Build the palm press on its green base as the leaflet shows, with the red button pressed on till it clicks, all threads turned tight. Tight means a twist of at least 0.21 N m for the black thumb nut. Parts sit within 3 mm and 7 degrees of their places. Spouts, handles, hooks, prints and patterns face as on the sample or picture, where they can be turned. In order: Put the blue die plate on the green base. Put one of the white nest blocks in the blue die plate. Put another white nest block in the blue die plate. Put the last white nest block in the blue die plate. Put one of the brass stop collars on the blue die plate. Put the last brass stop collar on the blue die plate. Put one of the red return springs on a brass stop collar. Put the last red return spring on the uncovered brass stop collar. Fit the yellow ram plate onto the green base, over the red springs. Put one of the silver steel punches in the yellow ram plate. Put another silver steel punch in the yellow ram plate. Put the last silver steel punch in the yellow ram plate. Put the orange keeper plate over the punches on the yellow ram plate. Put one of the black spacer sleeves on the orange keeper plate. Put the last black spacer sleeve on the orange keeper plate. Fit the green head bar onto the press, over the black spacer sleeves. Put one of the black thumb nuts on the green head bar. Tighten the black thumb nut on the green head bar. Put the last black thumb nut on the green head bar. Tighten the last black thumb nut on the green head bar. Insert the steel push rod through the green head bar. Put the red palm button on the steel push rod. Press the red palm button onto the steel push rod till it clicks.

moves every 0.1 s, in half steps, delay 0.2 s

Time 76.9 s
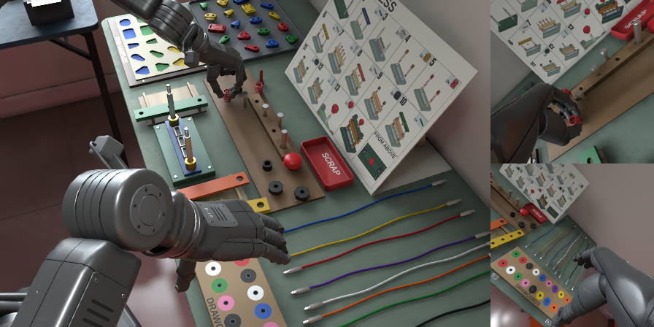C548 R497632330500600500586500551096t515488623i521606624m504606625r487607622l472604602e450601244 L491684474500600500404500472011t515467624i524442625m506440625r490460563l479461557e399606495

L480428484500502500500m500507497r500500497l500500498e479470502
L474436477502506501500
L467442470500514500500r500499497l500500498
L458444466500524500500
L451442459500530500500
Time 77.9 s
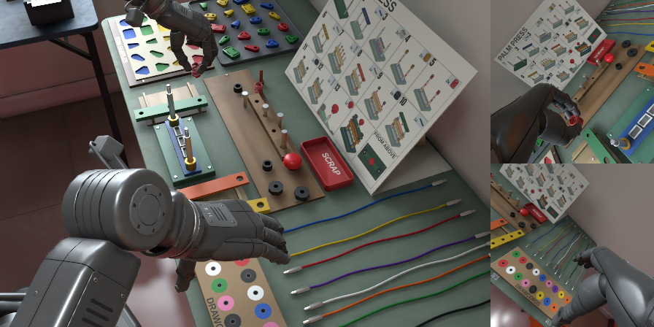C548 R497632329500600500586500551096t515488623i521606624m504606625r487607622l472604602e450600244 L473655458500600500400500501011t515467624i524442625m506440625r490459557l478459552e380600498

L456486462499502502500e480498501
L469500474e490498500
L483506486e496498499
L492504494
L498500499
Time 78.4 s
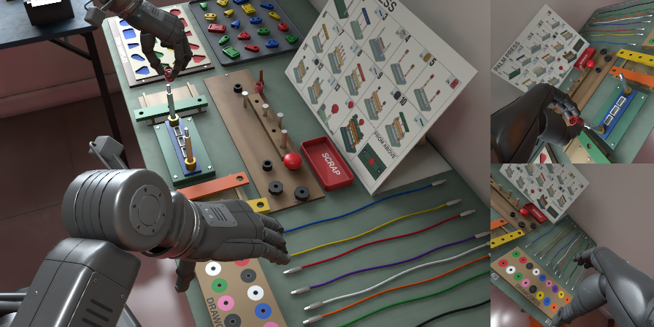C548 R497632329500600500586500551096t515488623i521606624m504606625r487607622l472604602e450600244 L463652449500600500400500506011t515467624i524442625m506440625r490457556l478458551e375600499

hold
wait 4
L498500499
L498504499501500498500
L498510499
L498514499
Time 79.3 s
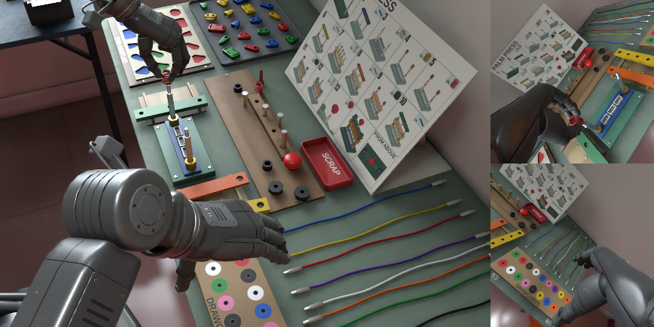C548 R497632330500600500586500551096t515488623i521606624m504606625r487607622l472604602e450600244 L463653449500600500400500506011t515467624i524442625m506440625r490457556l478458551e375600499

L498518499
L498522499
L498522499
L498516499
L497508501
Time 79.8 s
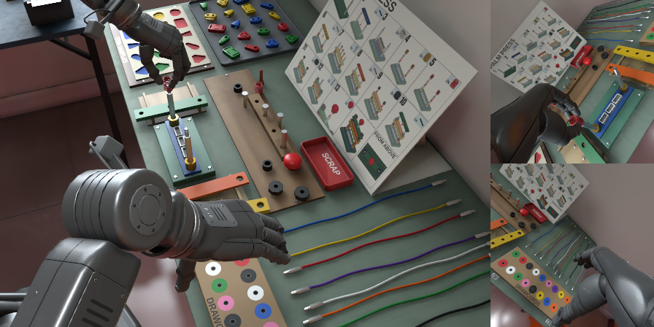C548 R497632329500600500586500551096t515488623i521606624m504606625r487607622l472604602e450601244 L463658449500600500400500506011t515467624i524442625m506440625r490457556l478458551e376602499

L499502502
hold
L498498499
L498500499
L498514499
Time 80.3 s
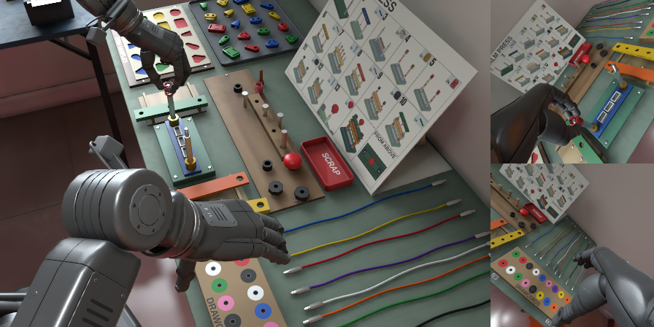C548 R497632330500600500586500551096t515488623i521606624m504606625r487607622l472604602e450601244 L463660449500600500400500506011t515467624i524442625m506440625r490457556l478458551e376602499

L498532499
L498550499
L500560500
L500554500
L497540501
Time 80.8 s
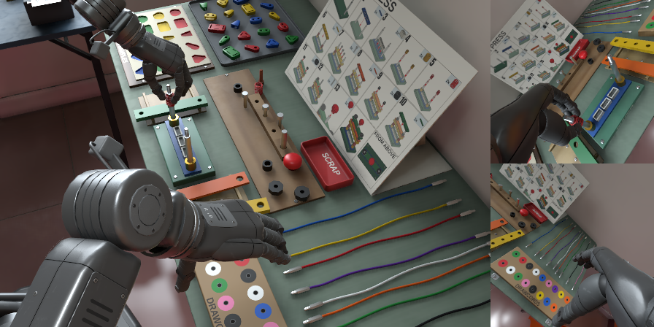C548 R497632329500600500586500551096t515488623i521606624m504606625r487607622l472604602e450601244 L463670449500600500400500506011t515467624i524442625m506440625r490457556l478458551e378605499

L497520501t500486496
hold
hold
Lt500489497i499505498m500505497
Lt500496499i500502499m500502499
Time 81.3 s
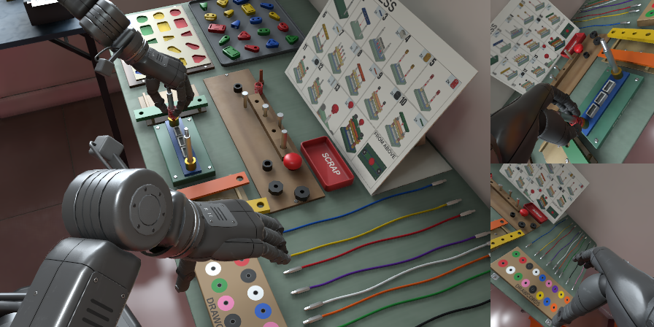C548 R497632329500600500586500551096t515488623i521606624m504606625r487607622l472604602e450600244 L463676449500600500400500506011t514468624i524443625m506440625r490457556l478458551e379607499

Lt501500500i500499500m500499500
Lt501501500i500498500m500499500
Lt501502500i500498500m500498500
Lt500502500i500498500m500498500
Lt500506500i500493500m500494500r500501501l500501501
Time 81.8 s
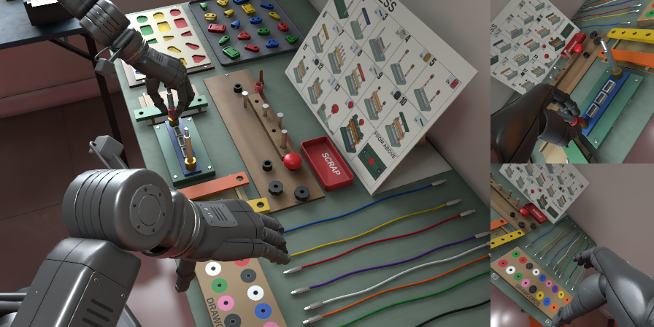C548 R497632329500600500586500551096t515488623i521606624m504606625r487607622l472604602e450601244 L463676449500600500400500506015t514470625i524440625m506438625r490457556l478458551e379607499

Li500491500m500494500r500501502
Lt501504500r500502506l501502505
Lr500501504l501501504
hold
Lr500502503l500500505
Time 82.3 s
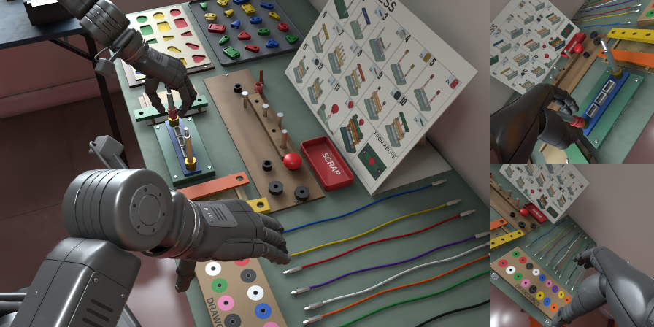C548 R497632329500600500586500551096t515488623i521606624m504606625r487607622l472604602e450601244 L463676449500600500400500506029t515475625i524431625m506431625r490459561l478460555e379607499

L498496499r500502504
L498484499e497486501
L500466500r500500502e497486498
L500438500r500499501e487480501
L497418501r500499501
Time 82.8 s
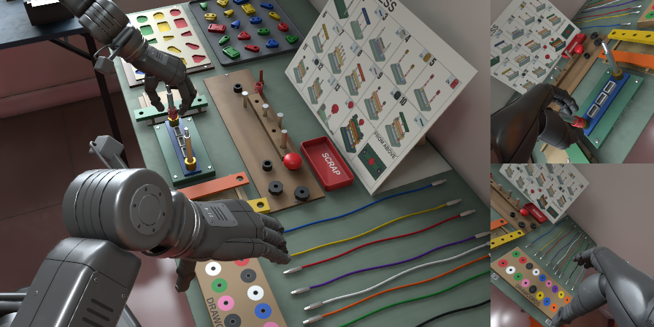C548 R497632330500600500586500551096t515488623i521606624m504606625r487607622l472604602e450600244 L463672449501600500400501506029t515475625i524431625m506431625r490461565l478461560e379605499

L500406500r500499501
L505408503500502500500
L525432517500508500500
L546458532500512500500
L565490543499516502500
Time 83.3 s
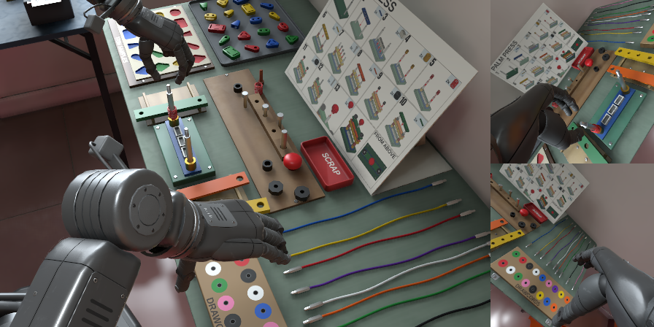C548 R497632329500600500586500551096t515488623i521606624m504606625r487607622l472604602e450600244 L465651451501600500400501509029t515475625i524431625m506431625r490460566l478460560e376600499

L577516551500520500500e546488493
L581534556500520500500
L576540552501520498500
L574548551501520498500
L571552549501520498500
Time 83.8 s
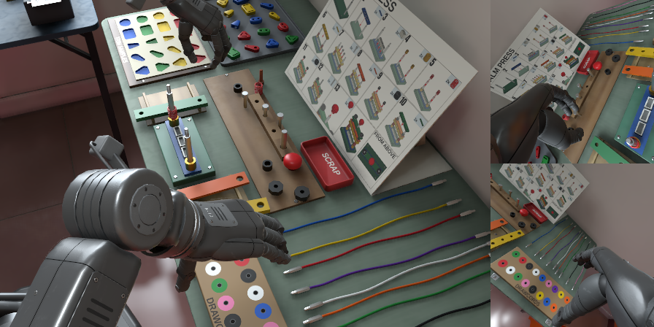C548 R497632330500600500586500551096t515488623i521606624m504606625r487607622l472604602e450600244 L485655464499600500403500526029t515475625i524431625m506431625r490460566l478460560e389598497

L569558548501518498500
L566560546501516498500
L560562544
L550560537e558536477
L535548524e543528481
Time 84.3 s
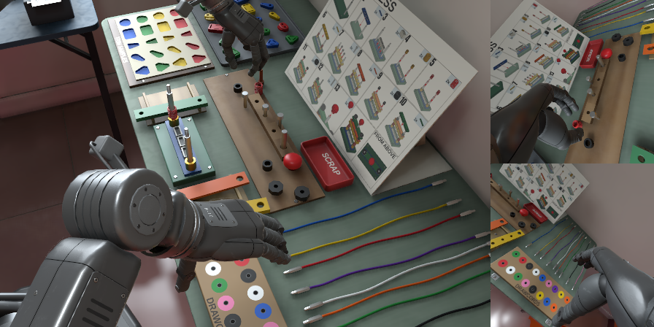C548 R497632330500600500586500551096t515488623i521606624m504606625r487607622l472604602e450600244 L504671477499600500408500540029t515475625i524431625m506431625r490460566l478460560e407608492

L520534514e526522487
L507514505
L499502502
hold
hold
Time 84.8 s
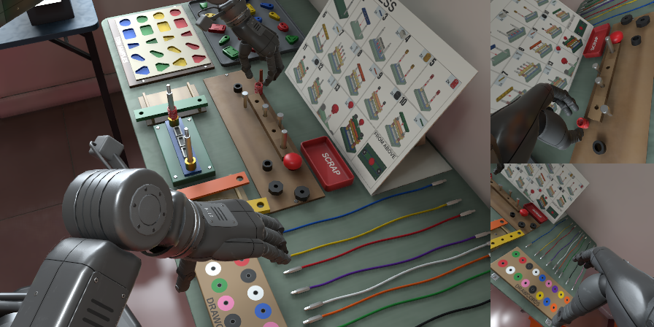C548 R497632329500600500586500551096t515488623i521606624m504606625r487607622l472604602e450600244 L510679480500600500408500540029t515475625i524431625m506431625r490460566l478460560e413613489

hold
L498510499
L498522499
L498526499500502500500
L498522499
L498514499
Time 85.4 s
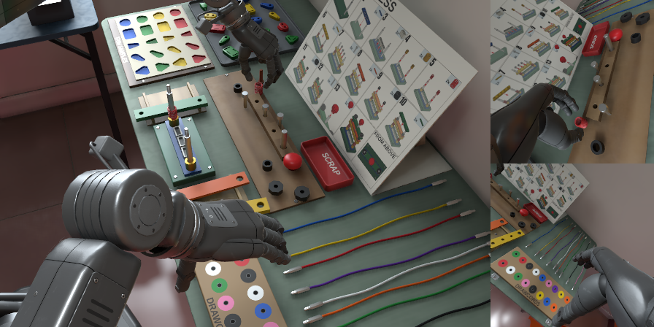C548 R497632329500600500586500551096t515488623i521606624m504606625r487607622l472604602e450600244 L509683480500600500408500540029t515475625i524431625m506431625r490460566l478460560e414615489

hold
hold
hold
Lt500494500i499505500m500505500
hold
Li500505500m500505500
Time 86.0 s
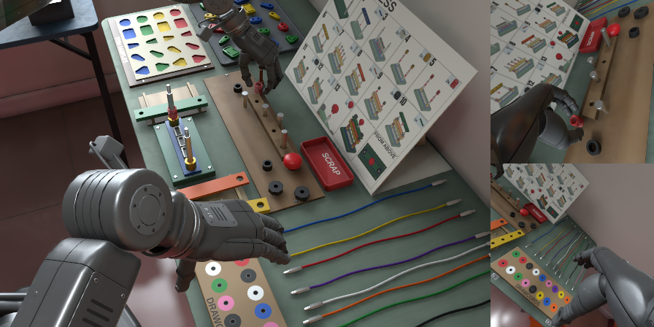C548 R497632329500600500586500551096t515488623i521606624m504606625r487607622l472604602e450600244 L510685480500600500409500540028t515475625i524432625m506432625r490460566l478460560e414616489

Lt500495500i500505500m500505500
Lt500496500i500505500m500505500
Lt500495500i500505500m500505500
Lt500500499i500506500m500500499
L497498501t500495498i500502499m500502499
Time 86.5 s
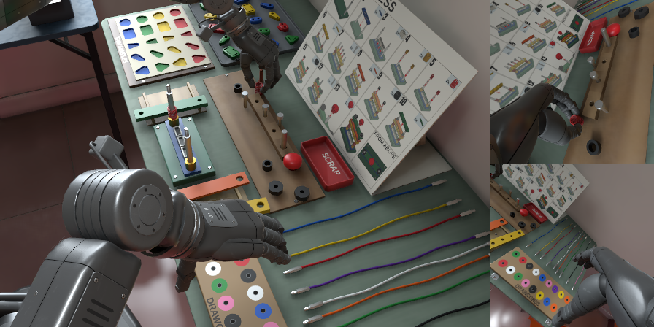C548 R497632329500600500586500551096t515488623i521606624m504606625r487607622l472604602e450600244 L510685480500600500409500540014t515468625i524439626m506439626r490460566l478460560e414616488

Lt501489497i499503499m500504498r500500498l501500498
Lt501485496i499504498m500506498r500500497
L498490499t501489497i499504498m500505498l501500497
L498474499i499505498r500500497
L495452489500502500500r500500497l501500498
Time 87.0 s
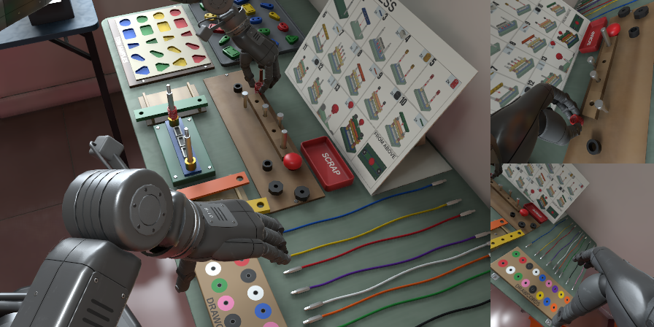C548 R497632330500600500586500551096t515488623i521606624m504606625r487607622l472604602e450600244 L509685480500600500409500540012t515467624i524440626m506439625r490460564l479460558e414616489

L485434473500508500500l500500498e484464509
L471428453500516500500t501490497m499506497r500500497l500500498e478458511
L461432434500524500500t501489497l500500498
L456440423500528500500i499506498r500499497l500499498
L452448418499530502500t501487496i499507498m500506498l500499498
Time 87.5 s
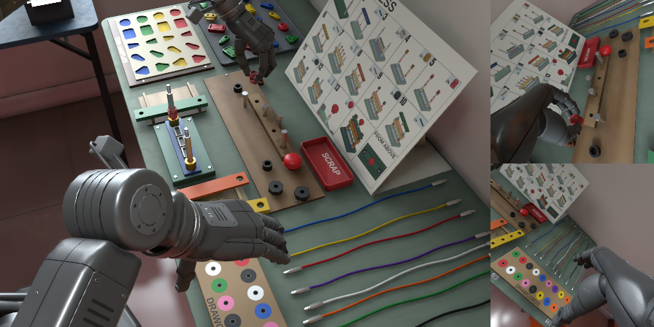C548 R497632329500600500586500551096t515488623i521606624m504606625r487607622l472604602e450600244 L504669471500600500414500550012t515467624i524440625m506440625r490460560l479460554e408607491

L452454415499530502500t501486496m500507498r500499498l500499498
L451458413500530500500l500499498e489478502
L451462413500530500500m500507497r499499499e493478500
L449464409497530501500r499499499e496484499
L448470410499530502500e501490498
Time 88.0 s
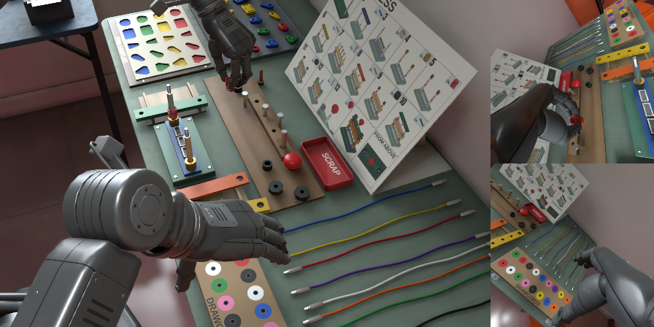C548 R497632329500600500586500551096t515488623i521606624m504606625r487607622l472604602e450600244 L491657448501600501431500573011t515466624i524440625m506440625r490459557l478459551e404601493

L448472410499530502500e509486494
L451478413499528502500r500498499
L455484418499524502500
L462494432500516500500
L473504455498508499500
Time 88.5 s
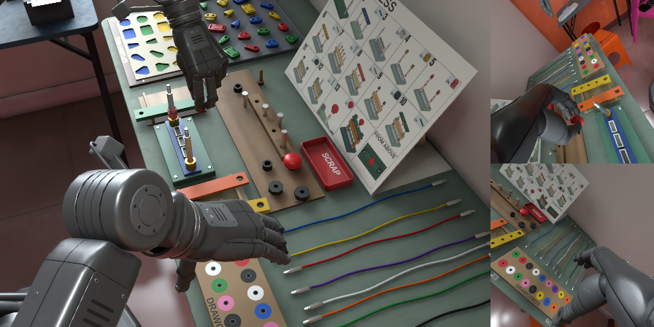C548 R497632329500600500586500551096t515488623i521606624m504606625r487607622l472604602e450600244 L478651424500600501452499588011t515467624i524440625m506440625r490457556l478458551e406598491

L484508477
L491504492
hold
hold
hold
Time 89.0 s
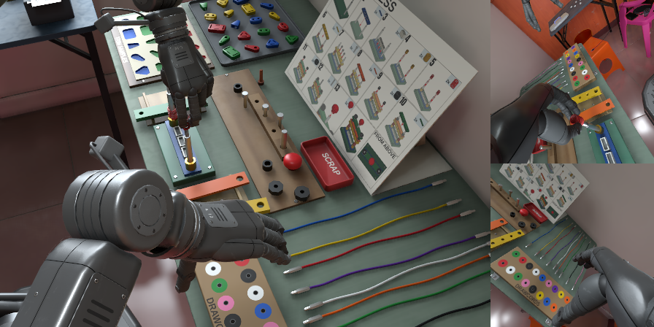C548 R497632329500600500586500551096t515488623i521606624m504606625r487607622l472604602e450600244 L474652417500600500455500589011t515467624i524440625m506440625r490457556l478458551e407598491

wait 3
L500500500499500502500
L499500502498500503500
L499500502498500503500
L501502503498500503500
L499508502
L497514501
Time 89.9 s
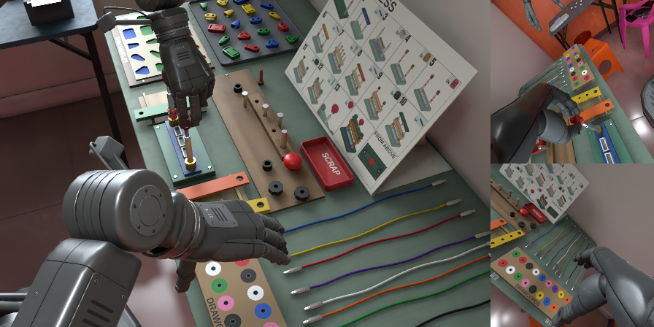C548 R497632329500600500586500551096t515488623i521606624m504606625r487607622l472604602e450600244 L475653418498600498455501589011t515467624i524440625m506440625r490457556l478458551e408599491

L497520501e504502498
L497522501
L497520501500500500500
L497518501
hold
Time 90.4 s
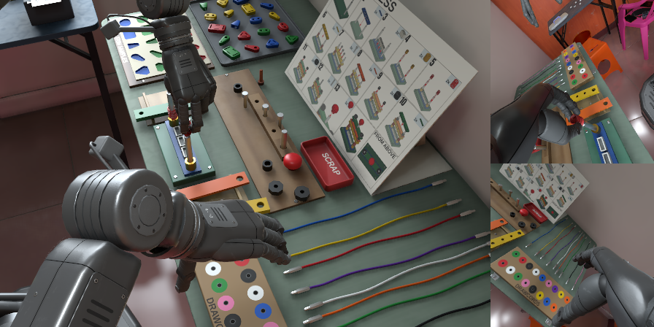C548 R497632329500600500586500551096t515488623i521606624m504606625r487607622l472604602e450600244 L475658418497600498455500590011t515467624i524440625m506440625r490457556l478458551e408601491

L500502500
hold
hold
L497514501
L497534501
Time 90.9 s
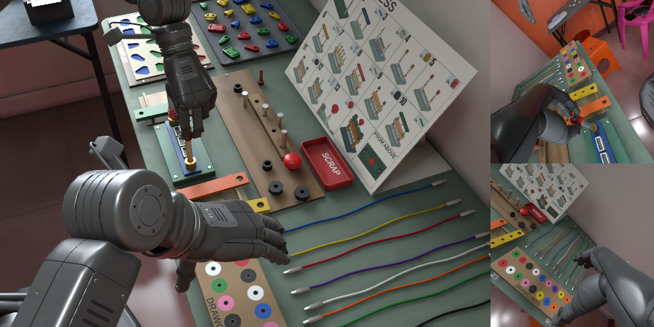C548 R497632329500600500586500551096t515488623i521606624m504606625r487607622l472604602e450600244 L475660418497600498455500590011t515467624i524440625m506440625r490457556l478458551e409601490

L497552501
L499558502e509520497
L499554502
L498540499
L498522499
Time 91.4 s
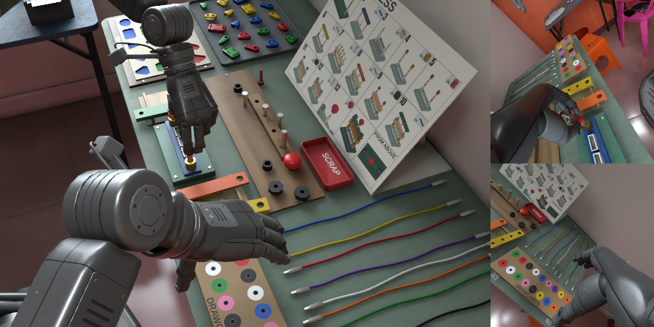C548 R497632329500600500586500551096t515488623i521606624m504606625r487607622l472604602e450600244 L475673418497600498456500590011t515467624i524440625m506440625r490457556l478458551e410606490

hold
hold
Lt501490497i498506498m500505498
Lt500496499i499502499m500502499
Lt500501500i500499500m500499500
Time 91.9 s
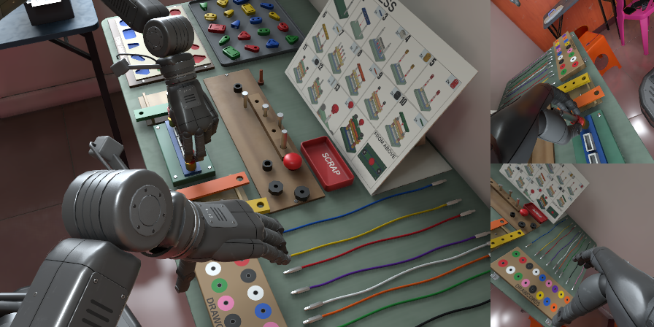C548 R497632329500600500586500551096t515488623i521606624m504606625r487607622l472604602e450600244 L475676418497600498455500590012t515467624i524440625m506440625r490457556l478458551e411608490

Lt500501500i501499500m500499500
Lt500502500i500498500m500498500
Lt500502500i500497500m500497500
Lt500505500i500494500m500494500r500501501l500501501
Lt500510500i500490500m500489500r500501502l501502503
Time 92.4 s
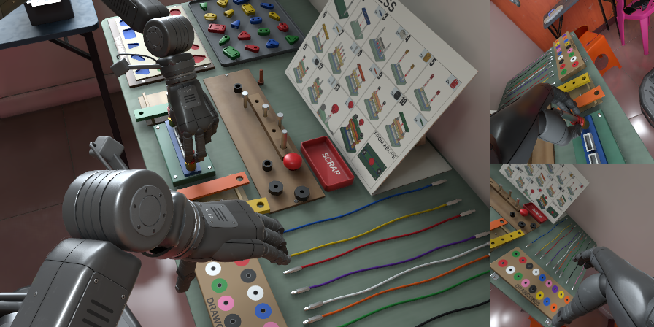C548 R497632329500600500586500551096t515488623i521606624m504606625r487607622l472604602e450600244 L475676418497600498455500590017t515470625i524438625m506438625r490457556l478458551e411608490

Lt500510500i500490500r500502506l501502505
Lr500501504
Lt500503500r500502506
Lm500499500r500501505l500500502
L497496501
